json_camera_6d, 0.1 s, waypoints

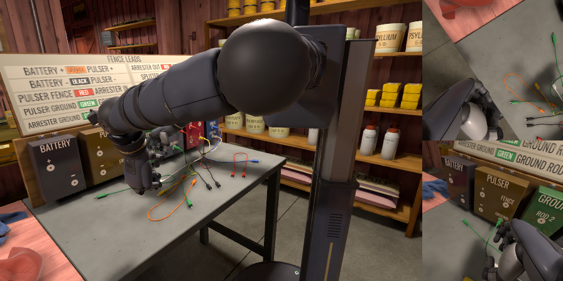R -214 57 900, -19 98 -7, -87 -14 48, 17, tips 17 25 106, 17 69 108, 6 43 74, -10 40 66, -22 39 60. L -142 88 627, 42 21 88, 33 -94 6, 17, tips 17 -25 107, 17 -69 108, 7 -44 75, -10 -41 66, -21 -39 59. Base. Camera 471, -2 -95 -31
{"right": {"position": [-0.214, 0.057, 0.900], "rotation": [-0.463, -0.149, -0.874, -0.865, -0.137, 0.482], "gripper": 0.017, "thumb": [0.017, 0.025, 0.106], "index": [0.017, 0.069, 0.108], "middle": [0.006, 0.043, 0.074], "ring": [-0.010, 0.040, 0.066], "little": [-0.022, 0.039, 0.060]}, "left": {"position": [-0.142, 0.088, 0.627], "rotation": [-0.842, -0.269, 0.467, 0.335, -0.940, 0.062], "gripper": 0.017, "thumb": [0.017, -0.025, 0.107], "index": [0.017, -0.069, 0.108], "middle": [0.007, -0.044, 0.075], "ring": [-0.010, -0.041, 0.066], "little": [-0.021, -0.039, 0.059]}, "base": [0.000, 0.000, 0.000]}

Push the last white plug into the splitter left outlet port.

{"right": {"position": [-0.213, 0.057, 0.899], "rotation": [-0.470, -0.155, -0.869, -0.861, -0.138, 0.490], "gripper": 0.017, "thumb": [0.017, 0.025, 0.106], "index": [0.017, 0.069, 0.107], "middle": [0.006, 0.044, 0.075], "ring": [-0.010, 0.041, 0.066], "little": [-0.022, 0.039, 0.060]}, "left": {"position": [-0.141, 0.089, 0.626], "rotation": [-0.842, -0.270, 0.467, 0.335, -0.940, 0.062], "gripper": 0.017, "thumb": [0.017, -0.025, 0.107], "index": [0.017, -0.069, 0.108], "middle": [0.007, -0.044, 0.075], "ring": [-0.010, -0.041, 0.066], "little": [-0.021, -0.040, 0.059]}, "base": [0.000, 0.000, -0.094]}
